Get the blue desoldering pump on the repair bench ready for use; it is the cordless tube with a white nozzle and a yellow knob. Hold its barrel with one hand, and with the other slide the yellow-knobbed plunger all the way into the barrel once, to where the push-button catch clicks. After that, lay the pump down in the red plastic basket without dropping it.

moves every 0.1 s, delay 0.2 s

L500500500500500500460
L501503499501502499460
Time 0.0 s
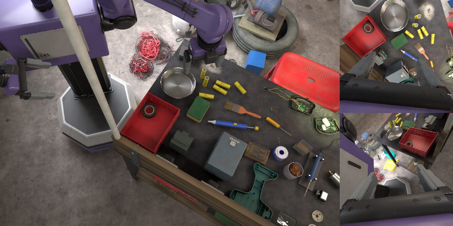C567 R417704361572564527522516404094e296680358 L537696372500600500597500526094e462635408

L503508498502505498466
L505516495504509497500
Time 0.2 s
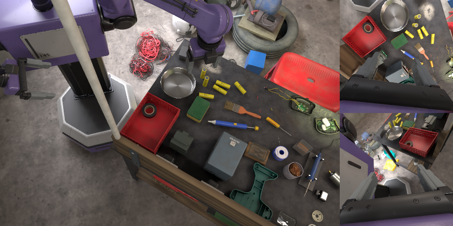C567 R417704361572564527522516404094e296680358 L537696372500600500597500526060e462635408

L508523493505513495500
L510528491506517494500
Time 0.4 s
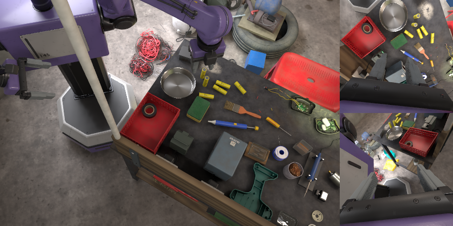C567 R417704361572564527522516404094e296680358 L538697371501600501597499523042e462635407

L512531490507519493500
L512532490508521492500
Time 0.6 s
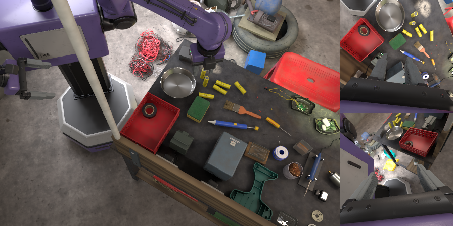C567 R417704361572564527522516404094e296680358 L539701370504600504599496516042e462636406

L513532490508521492500
L513532489508522491500e498511479
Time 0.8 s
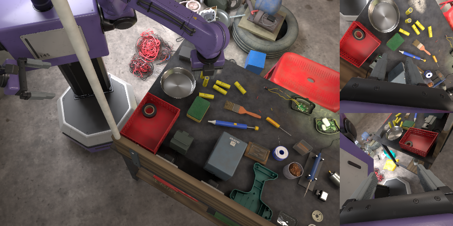C567 R417704361572564527522516404094e296680358 L541706368508599508600492504042e463637403

L513531490508522492500
L513530490508522491500
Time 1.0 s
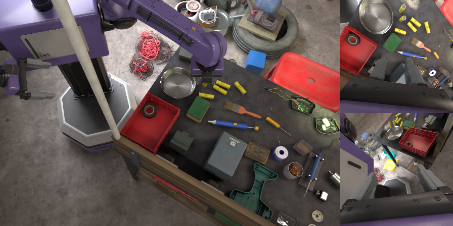C567 R417704361572564527522516404094e296680358 L543711367513599511599488492042e463638400

L513529490508521492500
L513528490508521491500
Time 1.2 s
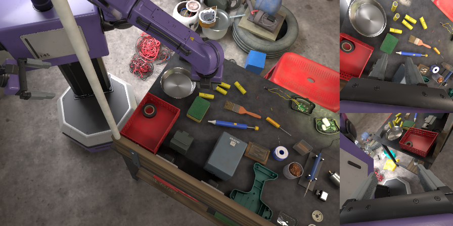C567 R417704361572564527522516404094e296680358 L545717365519597514597484479042e463640397

L513527491508521492500
L513527491508522492500e504507490
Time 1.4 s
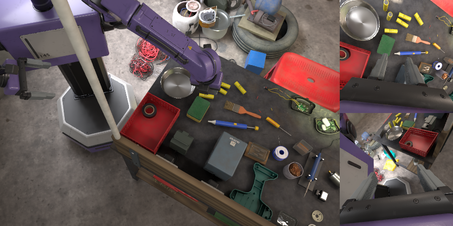C567 R417704361572564527522516404094e296680358 L547721364525596516593481467042e464642394

L513525491508522492500e505506491
L513524491508522491500e504507491
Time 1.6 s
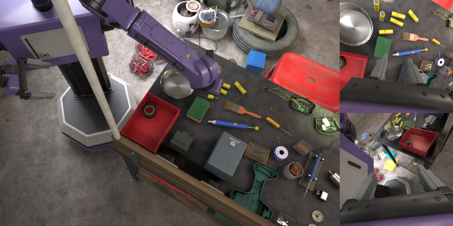C567 R417704361572564527522516404094e296680358 L549725363529594517589480459042e464643392

L513523491508522491500e502509488
L513523492508521491500e502509489
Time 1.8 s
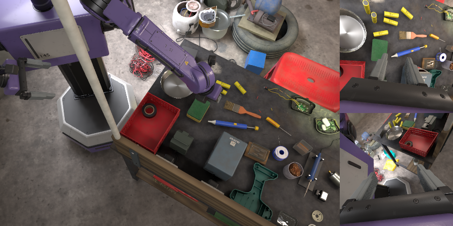C567 R417704361572564527522516404094e296680358 L552730361537591517580478444042e465645390

L513522492508521492500e505507491
L513521492508521492500e506507491
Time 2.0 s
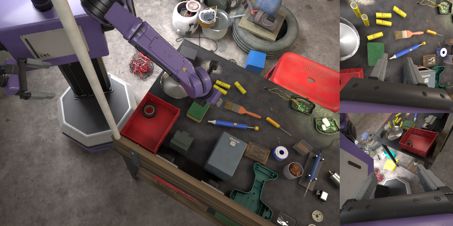C567 R417704361572564527522516404094e296680358 L554734360543589517572478434042e466646388

L513520492508522492500
L513519493508522492500
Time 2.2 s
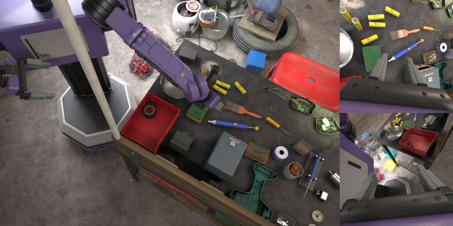C567 R417704361572564527522516404094e296680358 L556737358549586516563478425042e466647387

L512518493508522492500
L512517493508522492500
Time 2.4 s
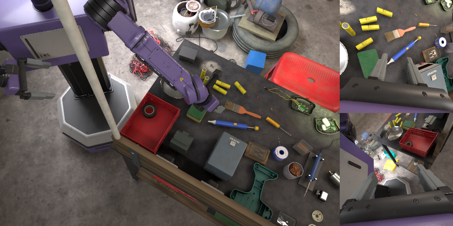C567 R417703361572564527522516404094e296680358 L558740357554583513552480417042e468648385

L512516493508522492500
L512515493508521492500
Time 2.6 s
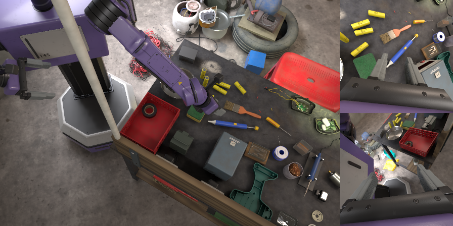C567 R417704361572564527522516404094e296680358 L560743356559580510541482410042e468650383

L512514493508521492500
L512514494508521492500
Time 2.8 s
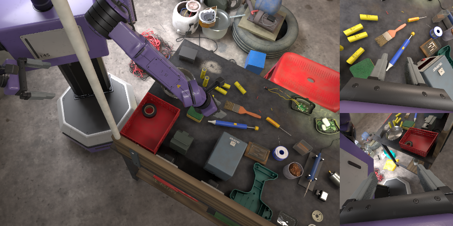C567 R417704361572564527522516404094e296680358 L562746355563577507529485405042e468652381

L512513495508522492500
L511512495507520492500
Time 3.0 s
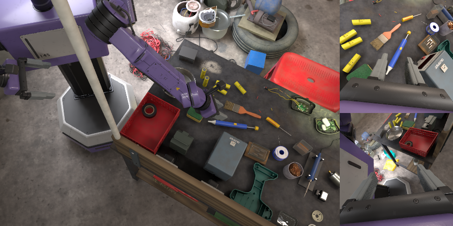C567 R417704361572564527522516404094e296680358 L564748354567574503517488402042e468654379

L510510495506519493500
L507508496505515494500
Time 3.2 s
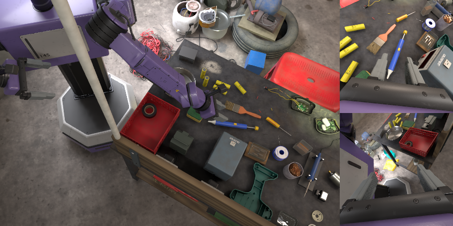C567 R417704361572564527522516404094e296680358 L566750354569572499508492401042e467657377

L506505498504511495500
L503503499503507497500
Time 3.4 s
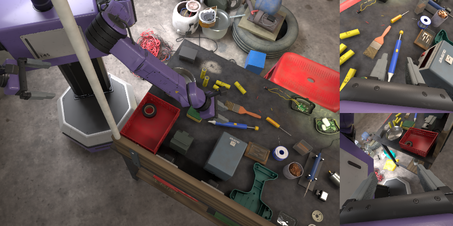C567 R417704361572564527522516404094e296680358 L568752353572569493494496400042e467660375

hold
hold
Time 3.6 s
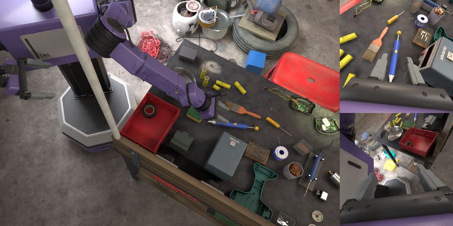C567 R417704361572564527522516404094e296680358 L569753352573567490488499401042e466662373

hold
L513507498
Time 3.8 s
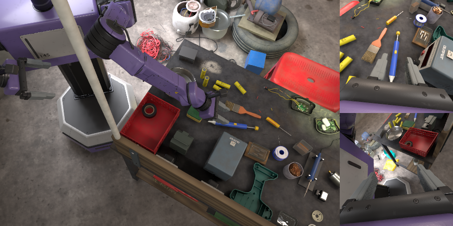C567 R417704361572564527522516404094e296680358 L569753352574567490486500401042e466663372

L525515496
L541527494
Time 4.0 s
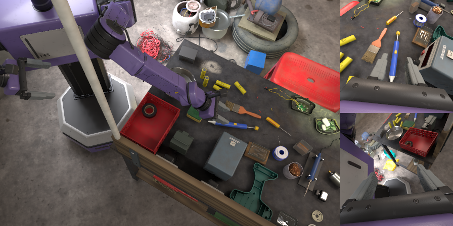C567 R417704361572564527522516404094e296680358 L569753352574567490486500401042e466663372

L549535492
L546537493
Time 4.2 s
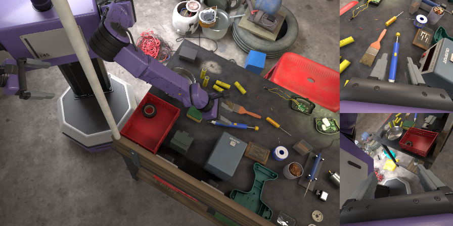C567 R417703361572564527522516404094e296680358 L574756352574567490486500401042e469664371

L537535494
L524527497
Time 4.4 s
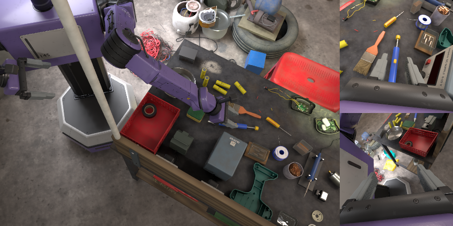C567 R417704361572564527522516404094e295680358 L582762350573567490486500401042e476669369

L515520498
hold
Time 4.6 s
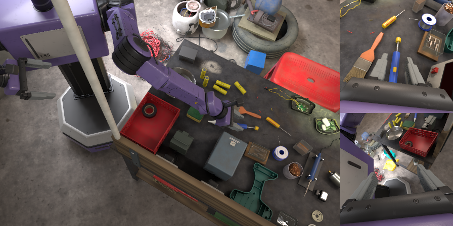C567 R417704361572564527522516404094e295680358 L588767350573567490486500401042e483675367

L504506500
hold
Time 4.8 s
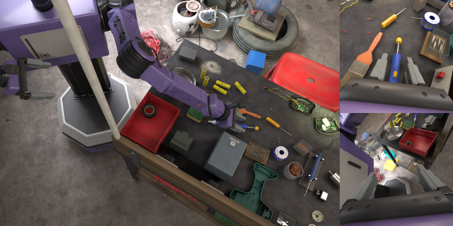C567 R417704361572564527522516404094e295680358 L590770349573567490486500401042e486679367

hold
hold
